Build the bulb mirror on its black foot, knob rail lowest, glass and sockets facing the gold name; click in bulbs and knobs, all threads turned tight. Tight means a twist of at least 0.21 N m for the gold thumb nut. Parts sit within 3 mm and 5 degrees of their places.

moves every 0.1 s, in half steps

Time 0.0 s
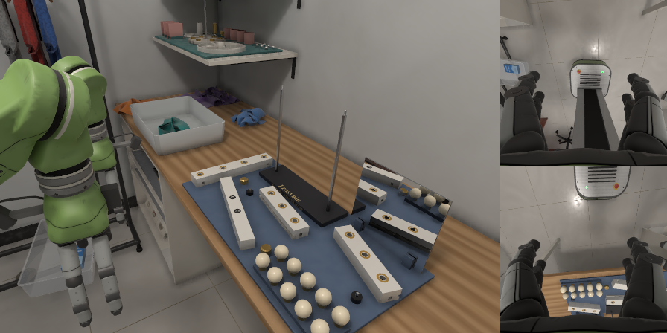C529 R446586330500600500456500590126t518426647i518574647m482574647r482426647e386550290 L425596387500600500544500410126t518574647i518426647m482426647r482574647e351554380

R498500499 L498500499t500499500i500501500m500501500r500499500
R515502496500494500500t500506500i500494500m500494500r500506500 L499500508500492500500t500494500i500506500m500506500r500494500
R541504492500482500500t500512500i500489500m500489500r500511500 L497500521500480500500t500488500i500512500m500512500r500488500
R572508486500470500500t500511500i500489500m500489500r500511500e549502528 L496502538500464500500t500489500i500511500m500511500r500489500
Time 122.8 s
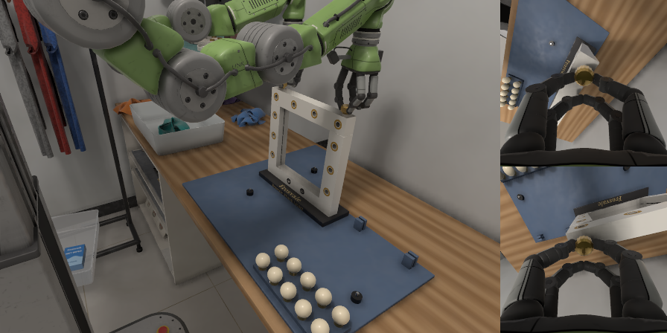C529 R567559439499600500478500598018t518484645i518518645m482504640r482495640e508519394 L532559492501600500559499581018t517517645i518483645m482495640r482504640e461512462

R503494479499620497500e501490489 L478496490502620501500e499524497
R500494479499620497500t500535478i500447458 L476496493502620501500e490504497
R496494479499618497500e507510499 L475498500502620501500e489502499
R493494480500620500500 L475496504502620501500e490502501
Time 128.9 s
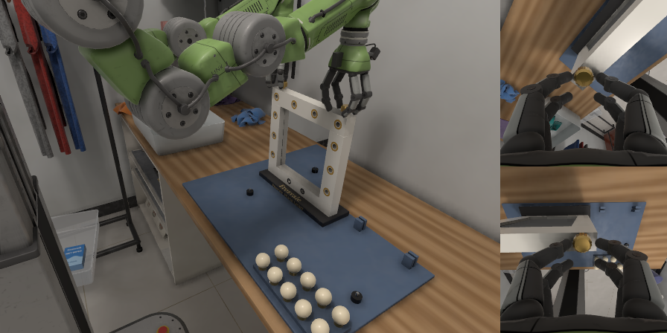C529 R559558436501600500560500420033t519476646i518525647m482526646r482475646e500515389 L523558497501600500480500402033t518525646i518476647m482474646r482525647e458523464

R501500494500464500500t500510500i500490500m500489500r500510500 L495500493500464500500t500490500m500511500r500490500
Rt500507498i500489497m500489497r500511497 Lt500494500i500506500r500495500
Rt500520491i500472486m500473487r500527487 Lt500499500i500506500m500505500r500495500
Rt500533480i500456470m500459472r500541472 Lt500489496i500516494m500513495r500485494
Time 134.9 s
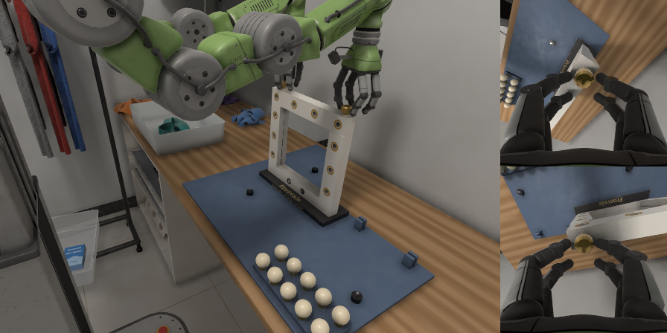C529 R567559440500600500453500588034t519474647i518525647m482525647r482475647e507515394 L531559494500600500535500594034t518525647i518475647m482475646r482525647e463518463

R487498511500386500500e496484507 L498498515500386500500e511504513
R483498509500388500500e495492509 L496498516501386498500e508502511
R480500507500388500500e494504506 L492500514501386498500e505504512
R480496503501386498500e494504503 L490496513501388498500e503500511
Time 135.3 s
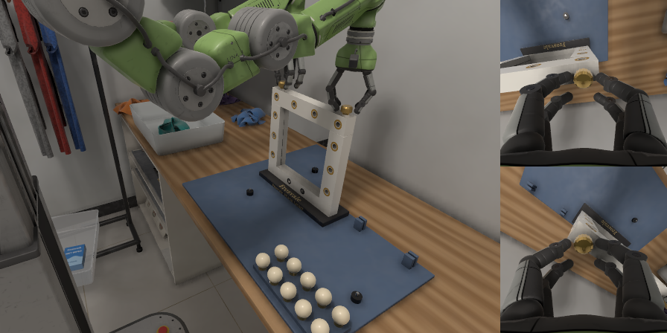C529 R564559443500600500403500523034t519474647i518525647m482525647r482475647e505513395 L531559498500600501453500588034t518525647i518475647m482475646r482525647e464519465

R480498498498386499500e490504501 L487498511498388499500e500500509
R480498495498386499500e492502498 L483498509498386499500
R480500491500386500500 L481498505500386500500
R484498488500386500500 L480498503500386500500
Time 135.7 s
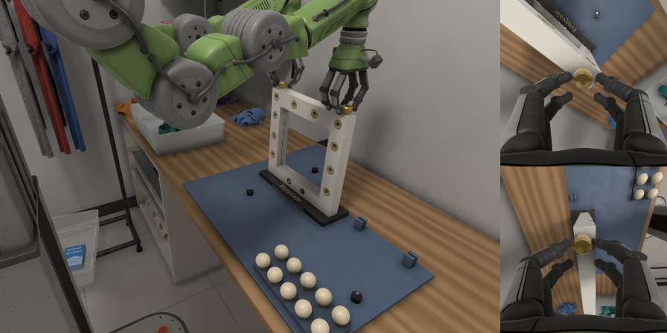C529 R560559442501600500419501442034t519474647i518525647m482525647r482475647e502514393 L528559500500600500403500523034t518525647i518475647m482475646r482525647e463521467

R487498486500386500500 L479498500500388500500
R486500483500388500500 L480500495500388500500
R490498481500388500500 L482498492500388500500
R494498483498400499500t500505500i500496500m500496500r500504500e504534500 L484498491500402500500t500496500i500504500m500504500r500496500e483470490
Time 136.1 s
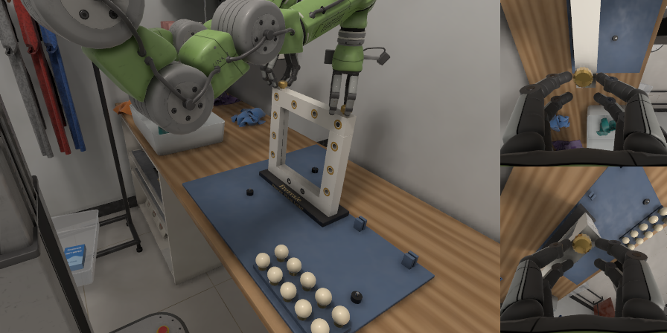C529 R558558439501600500489500401034t519475647i518525647m482525647r482475647e499510390 L525559499500600500418500443034t518525647i518475647m482475646r482525647e461525466

R497498489498442499500t500510500i500490500m500490500r500509500e510544506 L490498494500442500500t500490500i500510500m500509500r500491500
R497500496500482500500t500513500i500488500m500487500r500512500 Lt500488500i500512500m500512500r500488500
Rt500503499i500497499m500497499r500504499 L497500498t500494500i500502500m500506500r500494500
Rt500516492i500479490m500482491r500518491 Lt501487493i500522490m500518491r500482491
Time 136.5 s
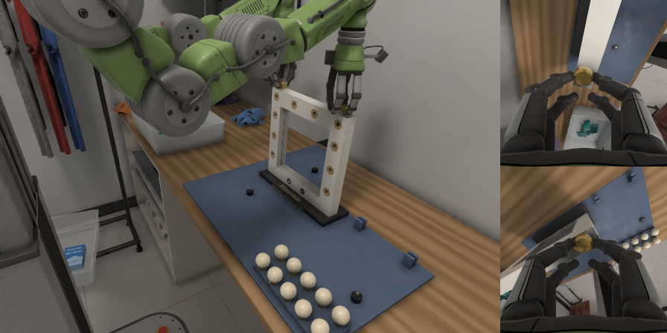C529 R558558438501600500505500400023t519480648i518520647m482515646r482485646e500516391 L524559499500600500428501431023t518518648i518479648m482485646r482514646e458521465

Rt500530482i500459473m500464475r500536476 L497500498500500500500t501471483i500542473m500535476r500465476
Rt500540473i500449459m500456463r500544464 Lt500462472i500554456m500544462r500456462
Rt500534480i500455469m500470478r500530479 Lt500462474i500553458m500536470r500464470
R497496496500512500500t499527485i500462477m500477486r500522486 L499496497500514500500t500460474i500554458m500537471r500463471
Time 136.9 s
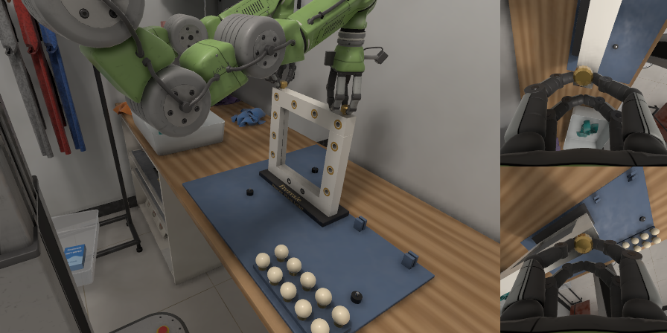C529 R558559439500600500504500400019t519482646i518518645m482505640r482495640e500516391 L524559500500600500427500431017t518516645i518482645m482496640r482505640e458521465

R498496503500552500500t499521490i500469484m500485492r500515493 L507496499500560500500t500461474r500463470
R501496510500588500500i500470485m500485493r500514493 L516496500500600500500t500462475
R503496511503602499500t500525488i500464480m500479488r500520489 L518496496500618500500
R504496509503602499500t501529484i500459474m500474482r500525483e513504514 L519496490500620500500e510486503
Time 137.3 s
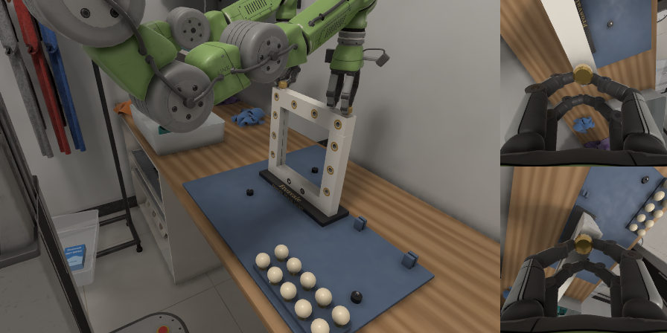C529 R559559441500600500444500417020t518482646i518518646m482505641r482495641e502518393 L527559502500600501400500496016t518515645i518482645m482496640r482505640e460517466

R508496507501602498500t501532481i500455469m500470478r500530479 L518496485500622500500e513474501
R509496505500602500500t501536478i500451463m500466473r500533474e517496514 L514496480500622500500e514478499
R511496501501602498500t500537476i500449460m500464470r500535471e518496513 L510496478500620500500e514488499
R513496498501604498500i500449459e517498510 L509496475499620502500e511492497
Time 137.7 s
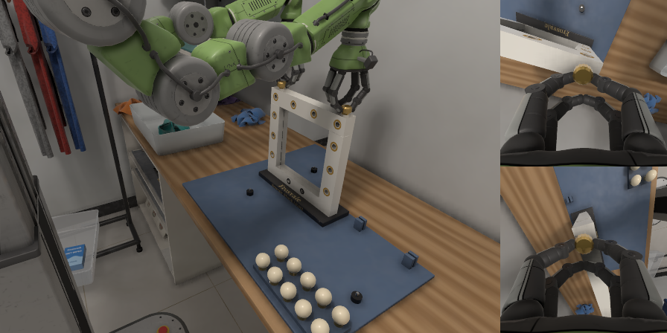C529 R562559443500600499402500479019t518484645i518518645m482504641r482495640e504518395 L531559499501600501433500575016t517515645i518482645m482496640r482505640e462514465

R516496495501604498500e517496507 L505496475499622502500e510496494
R515496494501590498500i500449460e513494505 L501496478499608502500e507496495
R507496495501550498500e513502505 L496496486500562500500e505494498
R502496497501516498500 L492496493
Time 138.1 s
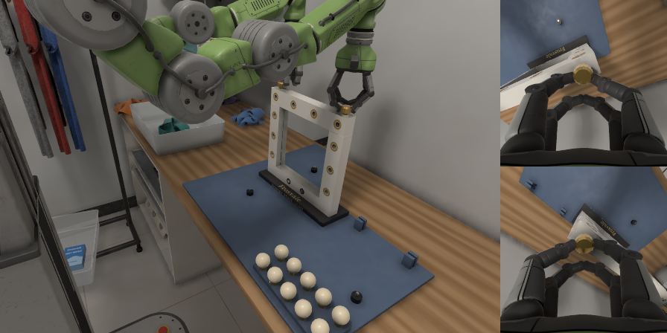C529 R564559443500600500405500531019t518484645i518519645m482504641r482495640e506518395 L533559496501600500488500599016t517515645i518482645m482496640r482505640e463513464

L490496497500504500500
L490496497
hold
hold
R500496496499510497500 L491496495499510502500
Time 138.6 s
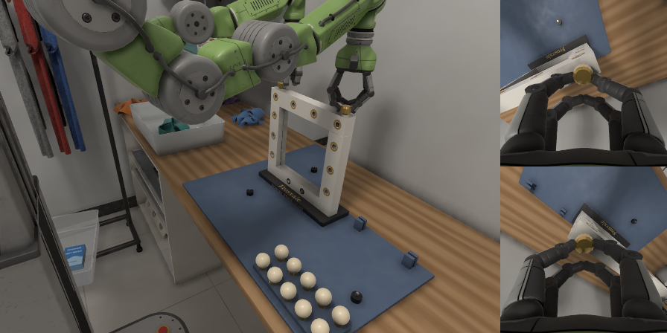C529 R564559443500600500405500531019t518484645i518519645m482504641r482495640e506518395 L533559496501600500489500599016t517515645i518482645m482496640r482505640e462513464

R500496496499520497500 L490496494499522502500
R501496494501524498500t500535477e506492501 L490496494502526501500e503506502
R503496495501526498500i499448458 L490496494502528501500e503506499
R503496495498526499500 L490496494500528500500e502498501
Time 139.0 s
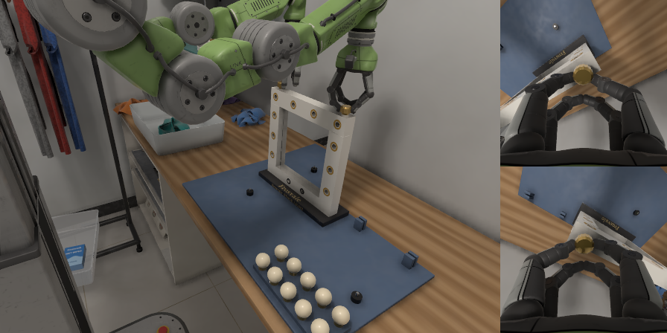C529 R565559442500600500412500548019t518484645i518519645m482504641r482495640e506518395 L533559495501600500507500600017t517515645i518482645m482496640r482505640e462514463

R501496494498524499500i499449459e510494506 L489496496500526500500e503496502
R501496494499524497500e508494502 L489496496502526501500e504500500
R501494494501526498500i499448458e503494502 L489496496502528501500e506504501
R501494494501526498500 L489496496500528500500e503500502
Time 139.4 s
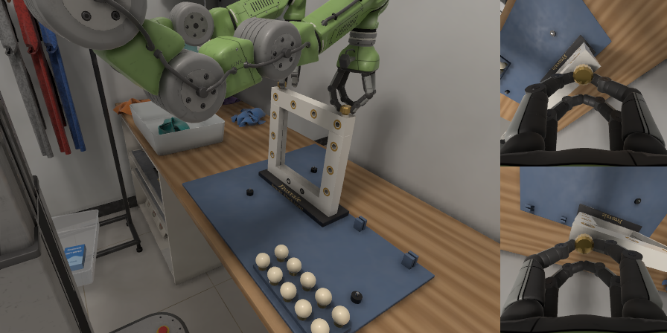C529 R566559442499600500423499564019t518484645i518518645m482504641r482495640e507517395 L532559494501600500526499596016t517515645i518482645m482496640r482505640e462515463

R501496494499526497500t501535478i499448459 L488496498499526502500e502494501
R501496494499526497500 L488496498501526503500e502492501
R501494494499526497500e508500502 L488496498502526501500e502496501
R501496494498524499500e505496503 L488496500502526501500e502502501
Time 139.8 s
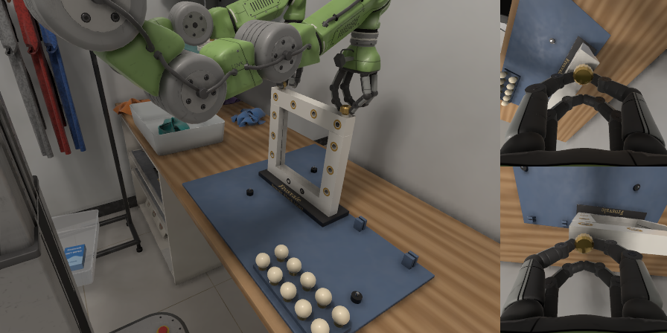C529 R566559441500600500438500578019t519484645i518518645m482504641r482495640e507518395 L532559493500600500545500589016t517515645i518482645m482496640r482505640e462514462

R499496493498524499500i499448458e507492504 L488496500500528500500e503506504
R499494493501526498500 L488496500500528500500
R499494493501526498500 L488496500502526501500
R498494492498526499500 L488496500502526501500
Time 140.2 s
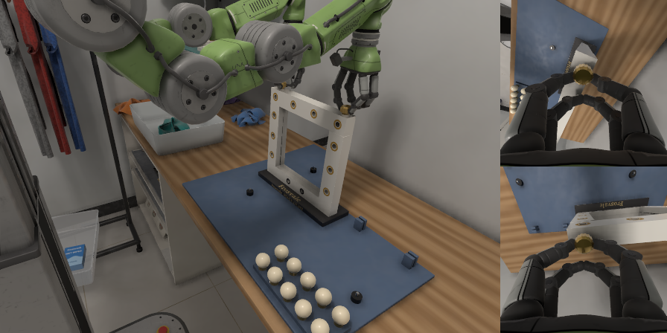C529 R567559441500600501454499589019t519484645i518518645m482504641r482495640e507519395 L531559492500600500562500579016t517515645i518482645m482496640r482505640e461515462

R498494492498526499500 L487496502503528499500
R498494492498526499500 L487496502503528499500
R498494492498526499500e504488497 L487494502502526501500t502463475i499553458m500537469e501504503
R498494492498526499500 L487496502500528500500i499553458e503504504
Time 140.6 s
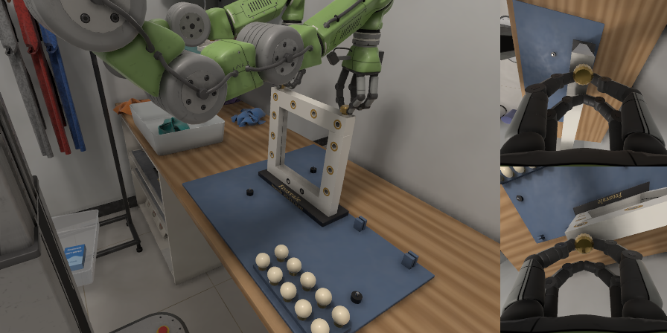C529 R567559440500600500473500596019t519484645i518518645m482504641r482495640e508518394 L531559491500600500576500565016t518515645i518482645m482496640r482505640e460515461

R498494492500524500500 L488496505500526500500i499553459m500537470e501498503
R498494492501518498500 L488496505503520499500t500463475i499553458e501494503
R498494492499512497500 L490496506503512499500i499553458e501496503
R497494494498508499500 L489496508502510501500i499553458e503496504
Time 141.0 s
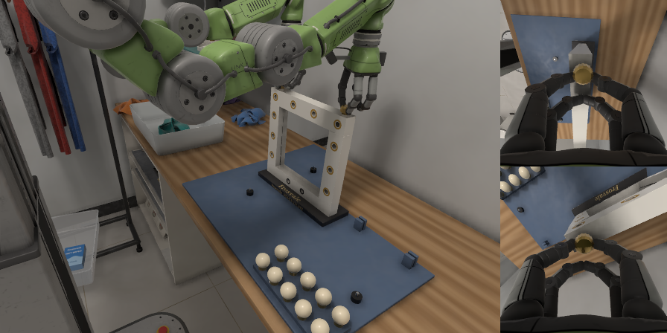C529 R567559439500600501488499599019t519484645i518519645m482504641r482495640e507519394 L530559491501600500585500553016t519515645i518482645m482496640r482505640e460515461

R498494495498506499500 L491496509502510501500i499553458e504498505
R498494495498508499500e505494503 L492496507503510499500i499553459e504504505
R497494494498510499500e506490501 L490494506503510499500e503504504
R498494492500514500500 L489496508502516501500e503502504
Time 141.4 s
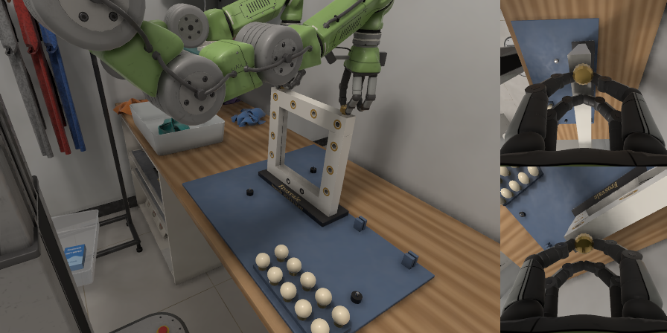C529 R567559439501600500495500600019t519484645i518518645m482504641r482495640e507519394 L530559490500600500588500547016t519515645i518482645m482496640r482505640e460515461

R498494492500520500500e507496499 L489496508502522501500e504502505
R498494492498526499500 L489494508503526499500
R498494492498526499500e506494501 L489496508503528499500
R496494491500526500500e504488497 L489496508503528499500e501496503
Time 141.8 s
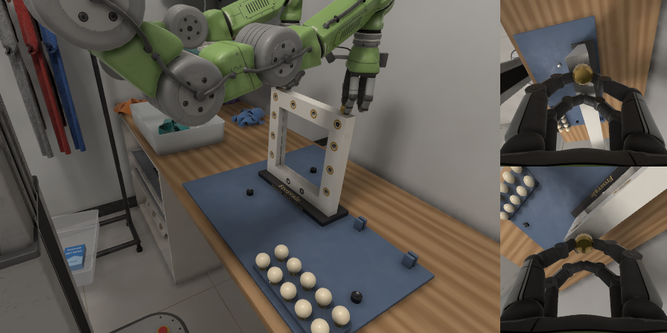C529 R567559438500600500513500599019t519484645i518518645m482504641r482495640e507519393 L529559490500600500595500530016t519515645i518482645m482496640r482505640e459515460

R498494492500526500500 L489496508501528498500e502504505
R498494492498526499500 L491496509501528498500e502504505
R498494492498524499500e504496500 L491494508503526499500e504500505
R498494492500518500500 L492496509503520499500e504498505
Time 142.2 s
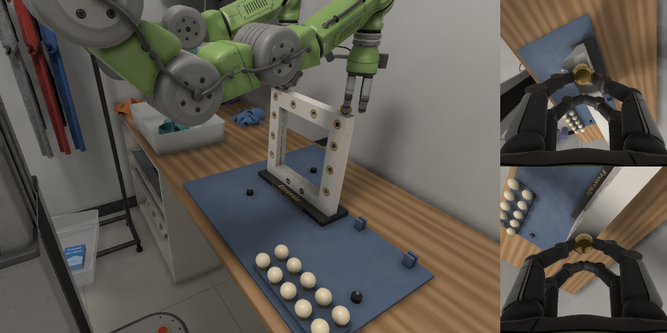C529 R567559437501600500532499595019t519484645i518518645m482504641r482495640e507519393 L528559490500600499599500511016t519515645i518482645m482496640r482505640e458516460

R497494494500512500500t499535479i499448457 L492496509503514499500
R498494495500508500500 L492494509503510499500
R498494495498508499500 L494496510503510499500
R499494493498508499500 L494496510503510499500
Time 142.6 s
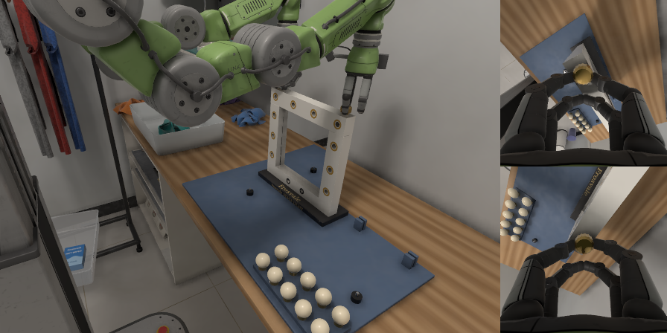C529 R567559437501600501540499592019t518484645i518518645m482504641r482495640e507520392 L527559490500600500600500503016t519515645i518482645m482496640r482505640e458516460

R499494493500508500500 L494494510503510499500
R499494493500516500500 L494494510503516499500
R498494492500522500500 L492496509503524499500e503504506
R496494491498524499500 L492496509501528498500e502504505
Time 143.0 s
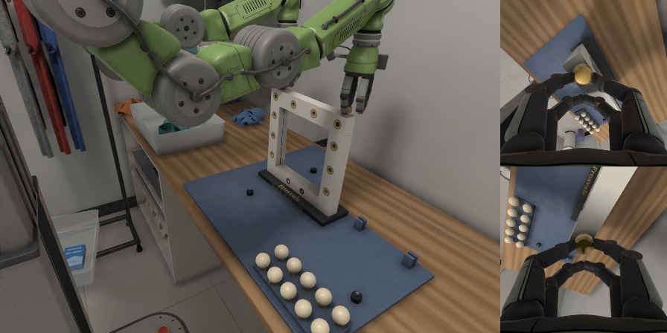C529 R566559437501600501550499586019t518484645i518518645m482504641r482495640e507521392 L527559490500600500600500491016t519515645i518482645m482496640r482505640e458516460

R496494491498526499500 L492494509501528498500e502498505
R498496492500526500500 L491496511503528499500
R496496491500524500500 L492496509503526499500
R496494491500518500500e503498499 L494496510503520499500e504502505
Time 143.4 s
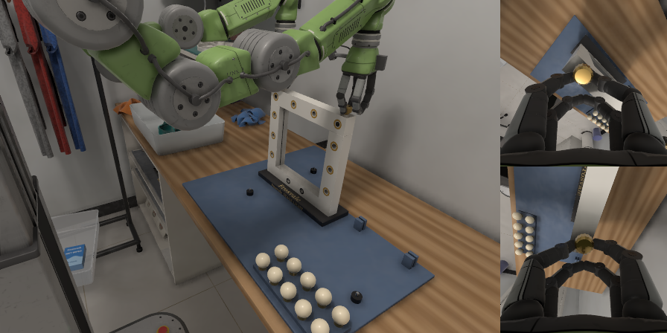C529 R566559436501600500566499575019t518484645i518519645m482504641r482495640e507522392 L526559490500600499596500472016t519515645i518482645m482496640r482505640e457516460

R498494492500512500500e503494499 L497496510503514499500e506506506
R499496493499510502500t501534479i499448457 L497496510503512499500e506504506
R498498499500498500500i499448457 L498498499500498500500e503498502
Ri499448457
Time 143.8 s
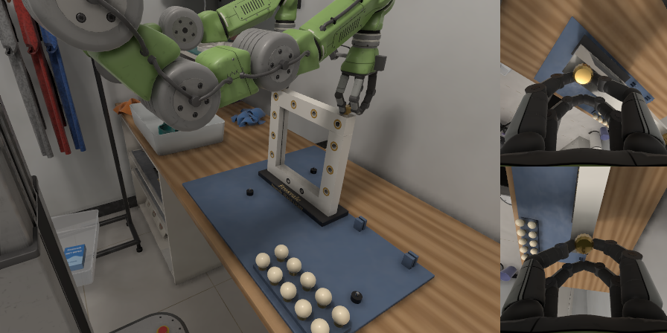C529 R566559436501600500570499571019t518483645i518518645m482504641r482495640e507522392 L525559490500600500594500467016t519514645i518482645m482496640r482505640e457517460

R497498498i499448456
Ri499448456
Ri499448456
Ri498448456 L498500499500500500500
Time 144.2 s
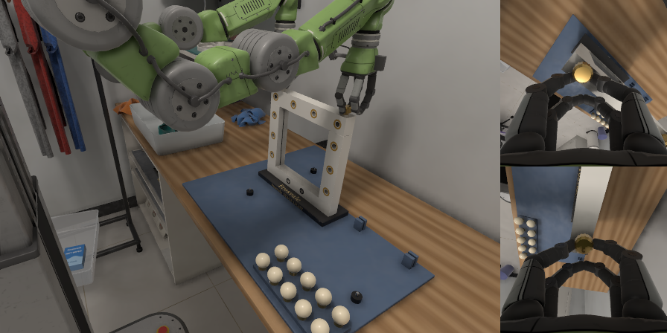C529 R566559436501600501569499572019t518483645i518518645m482504641r482495640e506522392 L525560489499600499595500469014t519514644i518483645m482496640r482505640e457516460

R497498498i498448456
Ri498449457 Lt499465477i500552458
Ri498448456
Rt500529485i498454468m500470478r500530479 L500498504t500472483i500545469m500532477r500468477
Rt500512495i499479491m500487493r500513493 Lt501489495i500520492m500514493r500486493
Rt500499500i500500501m500501500r500499500 Lt501500500i500500501m500499500r500501500
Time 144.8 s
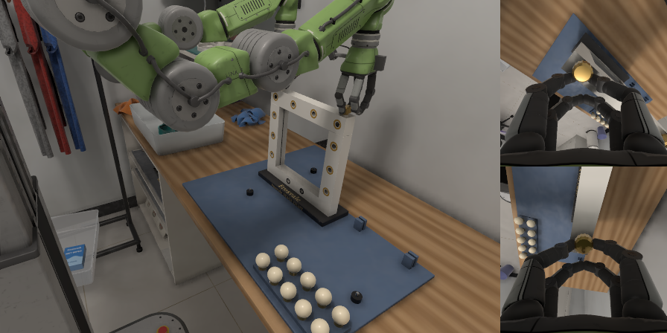C529 R566559436501600501569499572019t518483645i518518645m482505641r482495641e506522392 L525560489499600499595500469014t518513644i518483645m482495641r482505641e457516460

Ri500501500m500502500r500498500 Lt501501500i500499500m500498500r500502500
Rt500499500i500501500m500502500r500498500 Lt501501499m500498499r500502499
Rt500499500i500501500m500502500r500498500 Lt500502499i500500499m500498499r500502499
Rt500495500i500504500m500507501r500493501 Lt500505500i500497500m500493501r500507501
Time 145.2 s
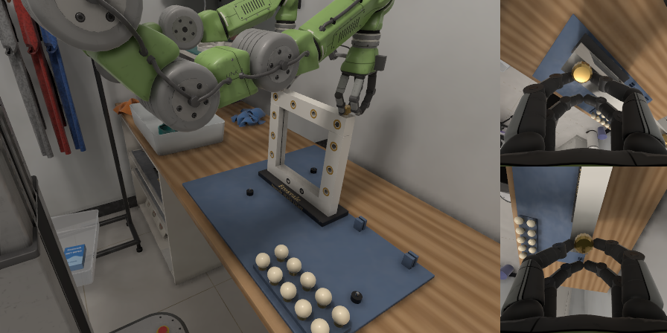C529 R566559436501600501569499572025t518480646i518521646m482508641r482492641e506522392 L525560489499600499595500469020t519516644i518480646m482492641r482508641e457516460

Rt500493500i500506500m500514503r500487503 Lt500510502i500494500m500487504r500513504
Rt500494501i500504500m500514504r500486504 Li500493500m500486505r500514505
Rt500498501m500511504r500489504 Li500493501m500489504r500511504
Rm500507502r500493502 Li500495501m500493502r500507502
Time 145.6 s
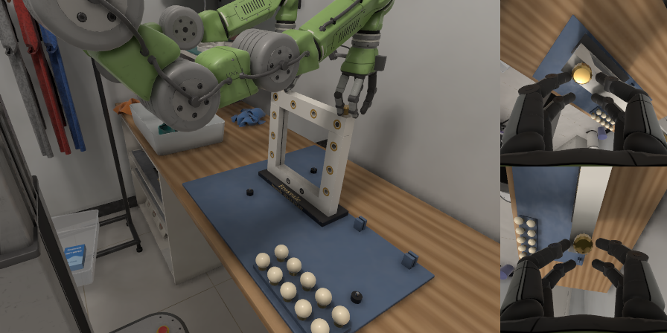C529 R566559436501600500569499572036t518473646i518526646m482522645r482478645e506522392 L526560490499600499595500469036t519525646i518473646m482478645r482522646e457516460

Rr500497501 Lt500501501i500496501
hold
Li500498500
Rr500499500 Li500499500
hold
Li500500501
Lt500499500
Lt500493498i500509498m500508498r500492498
Lt500499500i500504500m500500501r500500501
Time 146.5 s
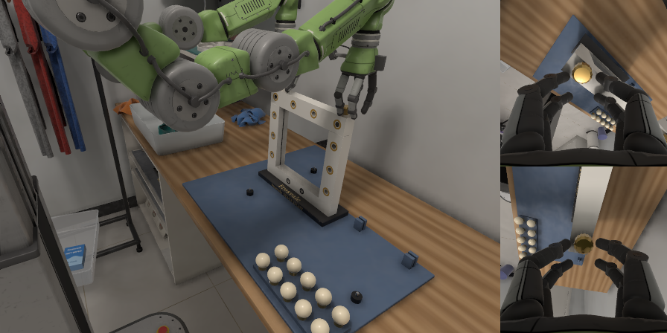C529 R566559436501600500569499572036t518474647i518526646m482526646r482474646e506522392 L525559490499600499595500469035t519524646i518473647m482476646r482524646e457516460

Lt500502500m500498501
L498496503501496498500i500499501
L502492513501486498500r500502500
L505492516501482498500t500495500i500505500m500506500r500494500
